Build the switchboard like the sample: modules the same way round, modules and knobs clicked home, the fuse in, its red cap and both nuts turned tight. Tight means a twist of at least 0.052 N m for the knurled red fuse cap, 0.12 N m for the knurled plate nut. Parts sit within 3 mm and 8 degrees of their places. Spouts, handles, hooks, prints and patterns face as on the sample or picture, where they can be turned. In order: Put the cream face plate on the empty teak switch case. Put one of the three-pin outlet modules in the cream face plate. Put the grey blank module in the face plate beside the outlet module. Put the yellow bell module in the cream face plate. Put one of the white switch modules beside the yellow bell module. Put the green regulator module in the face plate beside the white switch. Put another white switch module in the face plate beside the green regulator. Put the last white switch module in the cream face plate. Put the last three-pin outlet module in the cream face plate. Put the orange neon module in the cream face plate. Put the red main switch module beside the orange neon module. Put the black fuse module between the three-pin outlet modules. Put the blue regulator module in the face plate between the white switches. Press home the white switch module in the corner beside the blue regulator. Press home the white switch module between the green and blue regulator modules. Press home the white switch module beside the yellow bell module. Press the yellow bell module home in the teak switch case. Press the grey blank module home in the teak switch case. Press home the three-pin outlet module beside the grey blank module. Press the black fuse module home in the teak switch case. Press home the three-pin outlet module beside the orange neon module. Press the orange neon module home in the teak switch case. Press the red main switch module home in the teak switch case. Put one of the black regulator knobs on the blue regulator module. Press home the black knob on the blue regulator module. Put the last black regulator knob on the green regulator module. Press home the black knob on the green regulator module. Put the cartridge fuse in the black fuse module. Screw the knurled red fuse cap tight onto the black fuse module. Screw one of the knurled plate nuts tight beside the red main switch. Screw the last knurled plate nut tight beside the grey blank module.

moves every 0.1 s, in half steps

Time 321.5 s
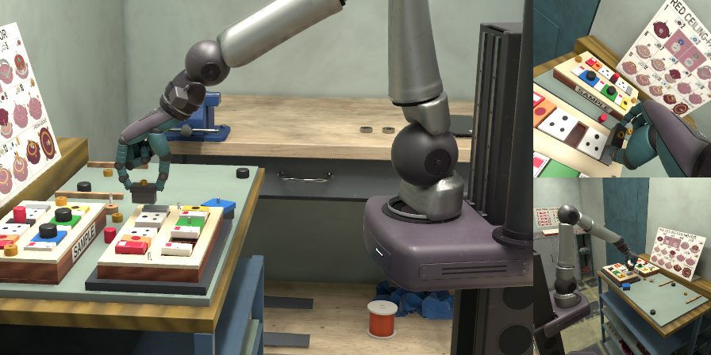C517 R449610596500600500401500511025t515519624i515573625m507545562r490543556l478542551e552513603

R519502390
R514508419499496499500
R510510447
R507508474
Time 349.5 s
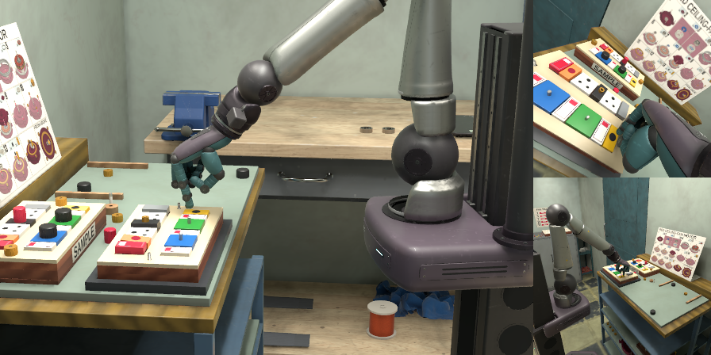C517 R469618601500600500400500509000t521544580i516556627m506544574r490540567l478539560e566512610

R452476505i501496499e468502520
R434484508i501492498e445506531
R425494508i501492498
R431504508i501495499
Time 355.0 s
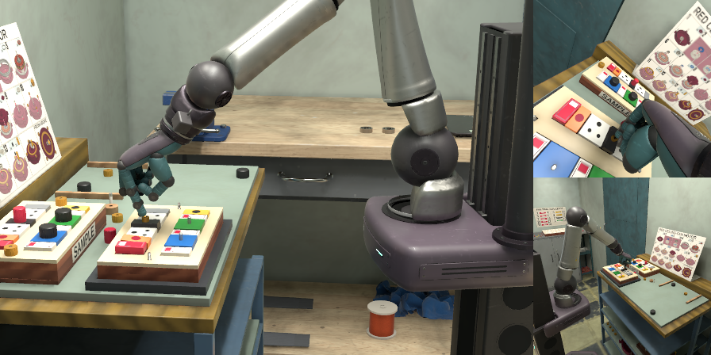C517 R450617583500600500400500508000t521545580i518547624m506544574r490540567l478539560e546515612

R502528504
R503532506i499500500
R503536506i500501500
R504536504
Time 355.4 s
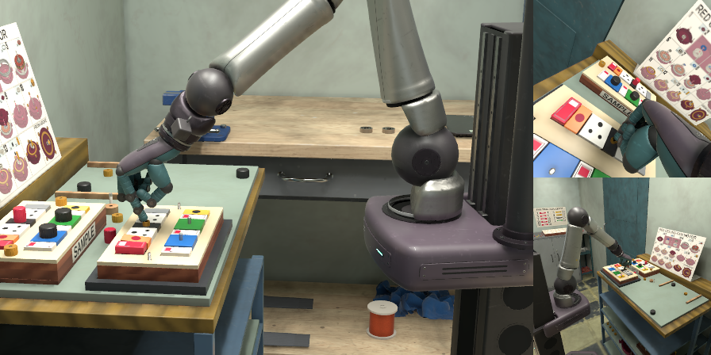C517 R449619583499600500400499508000t521545580i518542622m506544574r490540567l478539560e544516612

R505532507i499507503
R509532505i498509504
hold
Ri498512504
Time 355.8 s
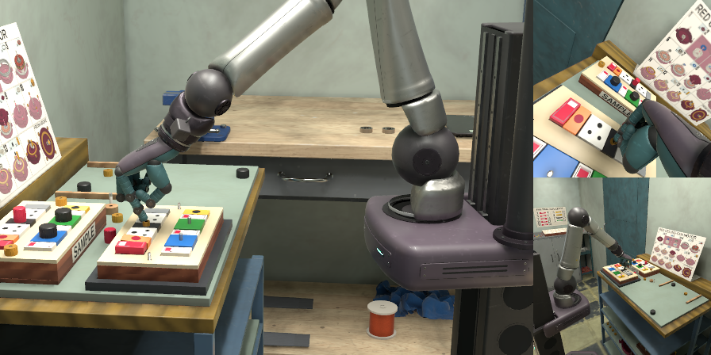C517 R449619583498600499400499508000t521544580i519540622m506544574r490540567l478539560e543516612

Ri498511504
hold
Ri498511504
R507530507i498512504
R510510504i497514504
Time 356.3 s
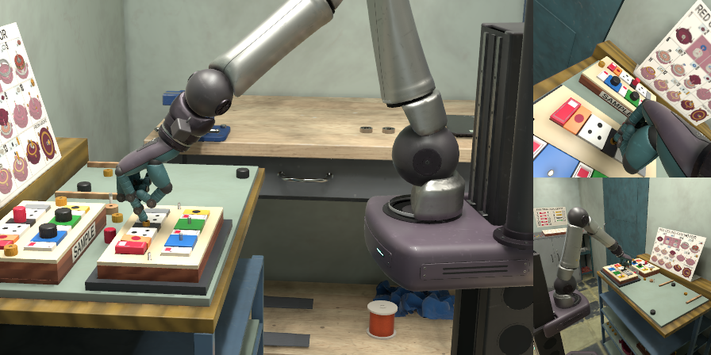C517 R449619583499600499400499508000t521544580i518541622m506544574r490540567l478539560e543516612

R511488499i497515505
R511478491i497515505
R506474478i497514504
R505482462i500501500
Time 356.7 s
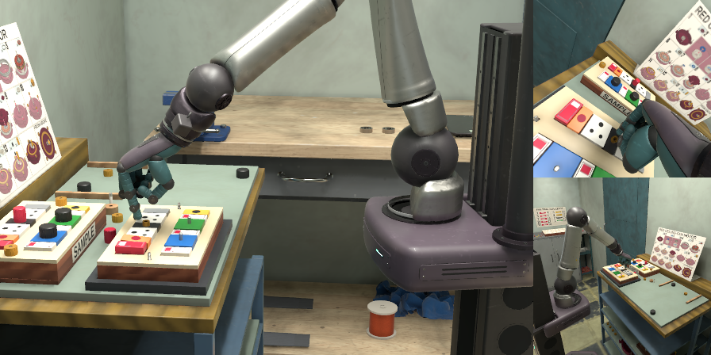C517 R450617581500600500400500509000t521545580i516556627m506544574r490540567l478539560e545515612

R503494452i501493498
R502504462i501493498
R502512474
R502520491
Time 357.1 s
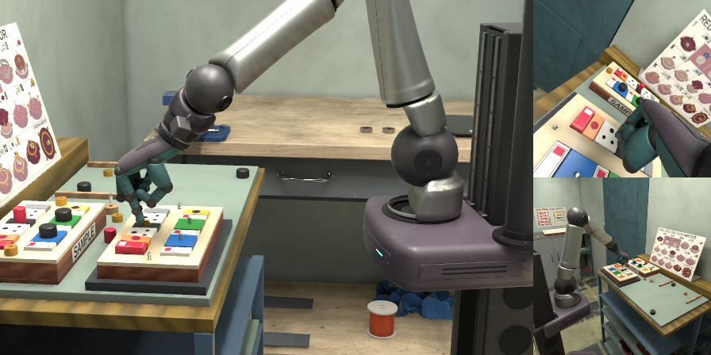C517 R450617575500600500400500509000t521544580i517547624m506544574r490540567l478539560e544516609

R501524499
R500528503
R500528506
R502528504
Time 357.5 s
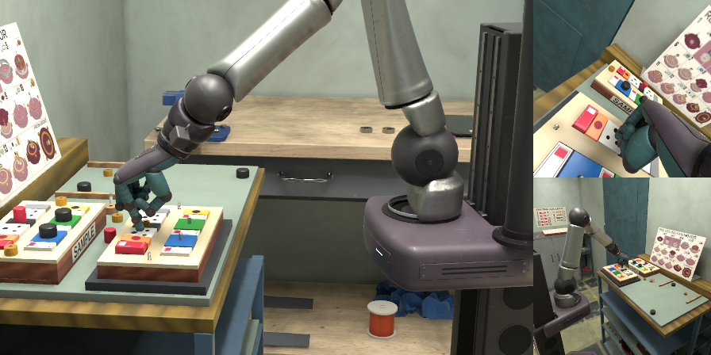C517 R450620574500600500400500509000t521544580i518545624m506544574r490540567l478539560e541516609

R503532506i500502501
R504534504
R504536504i500503501
R507538504i499505502
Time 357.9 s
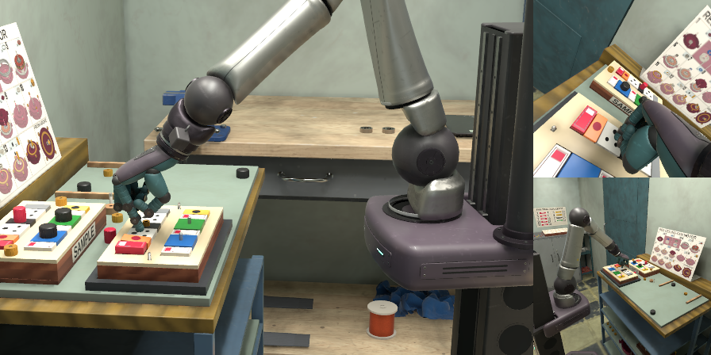C517 R449620575498600499400498509000t521544580i518542622m506544574r490540567l478539560e540517608

Ri499507502
R511536502
Ri498509503
Ri498509504
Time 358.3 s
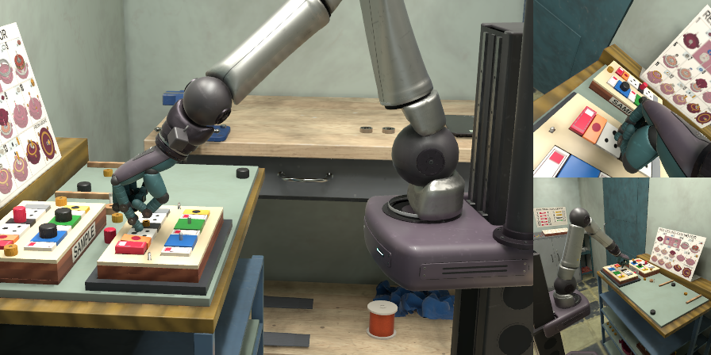C517 R448620575498600499400498509000t521544580i518542621m506544574r490540567l478539560e540517608

Ri498510504
R513522501
R514500499i498511504
R514484491i498511504
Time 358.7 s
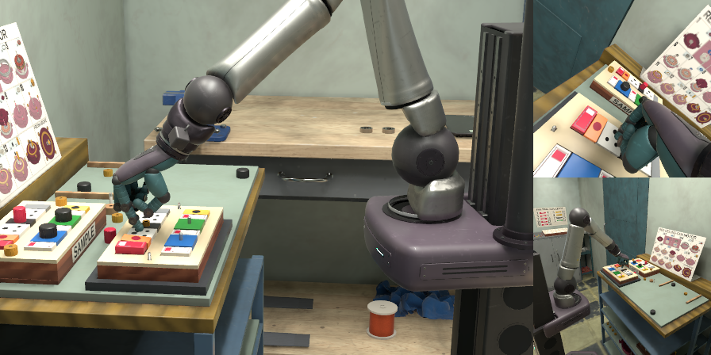C517 R449620574499600499400499508000t521545580i518545623m506544574r490540567l478539560e541517609

R509474478i498509503e507496504
R501472463i498507502e497498500
R497478449i500498499
R498490452i501495499
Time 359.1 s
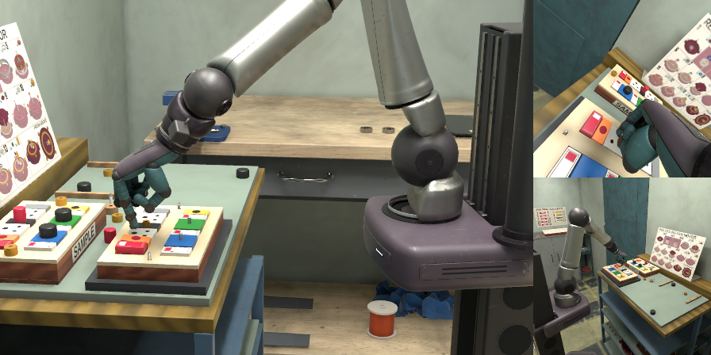C517 R450616569500600500400500509000t521545580i516554626m506544574r490540567l478539560e541516608

R498502466i501495498
R501512484i501497499
R501522499
R500528503
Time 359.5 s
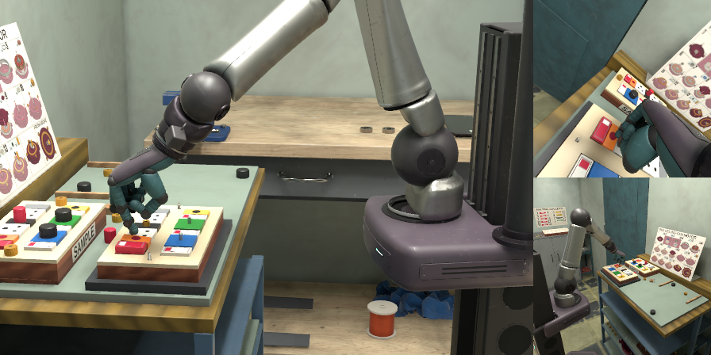C517 R449618564500600500400500509000t521545580i518548624m506544574r490540567l478539560e539517607

R499528504i499503501
R502534504i499503501
R504536504
R503532506
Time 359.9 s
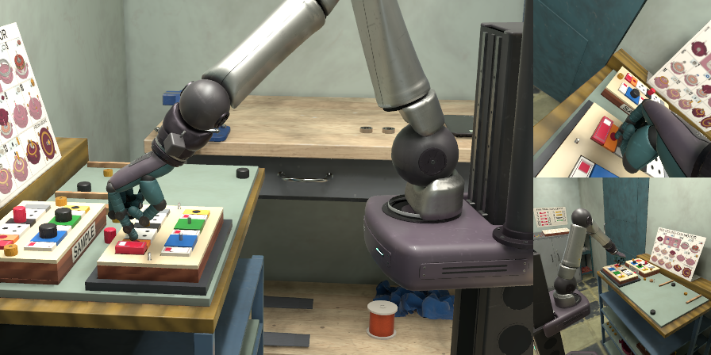C517 R448620565499600500400499508000t521545580i518545623m506544574r490540567l478539560e537518606

R506536505
R507536504
hold
hold
hold
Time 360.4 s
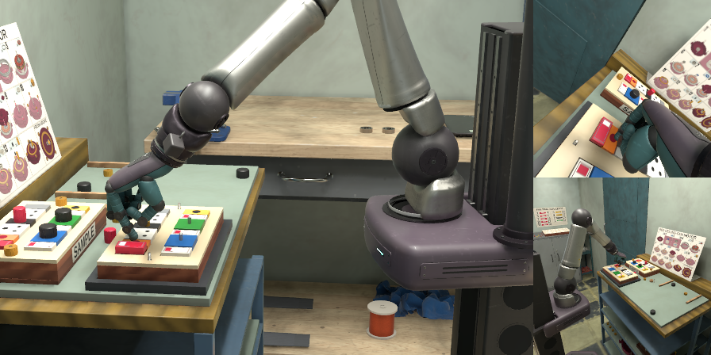C517 R448620565498600499400498509000t521545580i518542622m506544574r490540567l478539560e537518606

R513512501i498508503
R514490496i498509503
R512478495
R507472490i499507502
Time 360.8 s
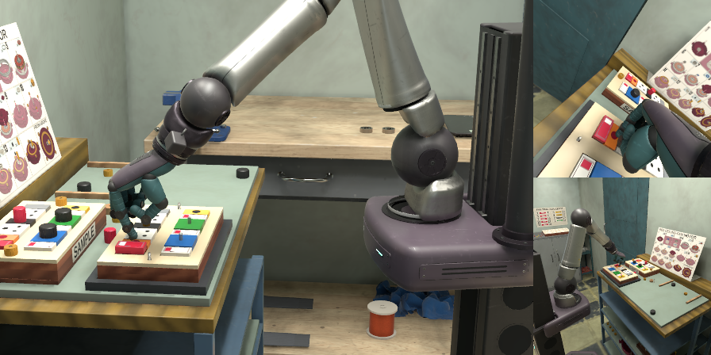C517 R449619564500600500400500509000t521545580i517551625m506544574r490540567l478539560e538518606

R500472476i500500501
R500482465i500500501
R498496466i500499500
R500508479i501496499
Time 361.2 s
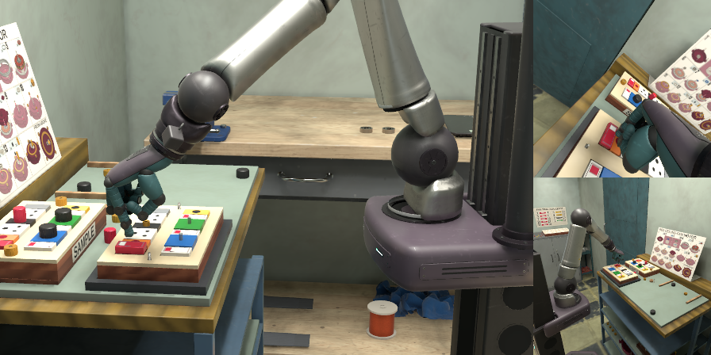C517 R449616559500600500400500508000t521545580i517550625m506544574r490540567l478539560e538518605

R501518493
R500524500i500499500
R500528503
R500530506
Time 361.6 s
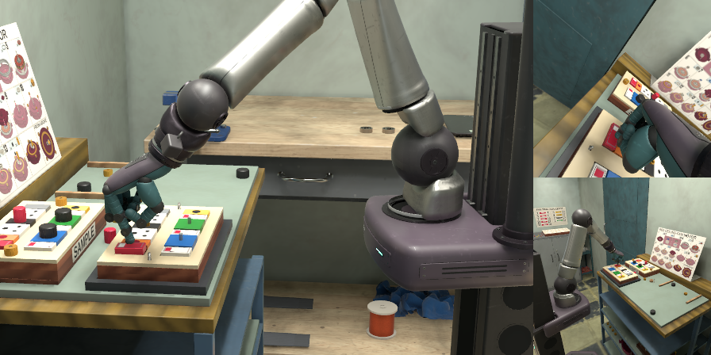C517 R448619558499600500400499508000t521545580i517546624m506544574r490540567l478539560e536519604

R502534507
R503534506
R503534506i499503501
R504536504
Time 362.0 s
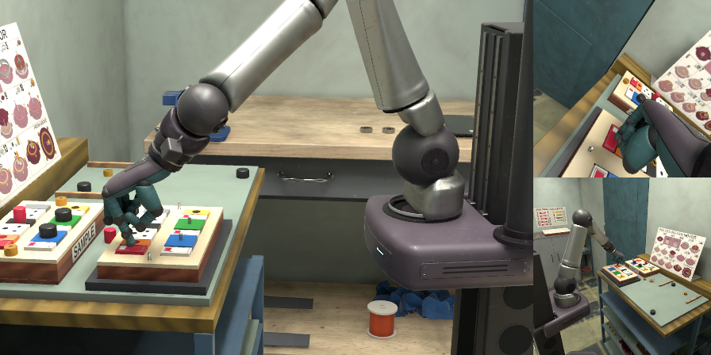C517 R448620558498600499400498508000t521544580i518543623m506544574r490540567l478539560e535519603

Re482510500
R507536504
Ri499506502
Ri499507503
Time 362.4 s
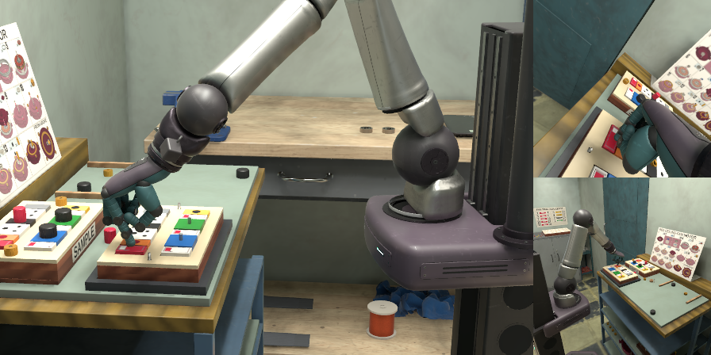C517 R448620558498600499400498508000t521543580i518542622m506544574r490540567l478539560e534519604

Ri498508503
Ri498509503
R511522502i498511504
R514500499i498512504
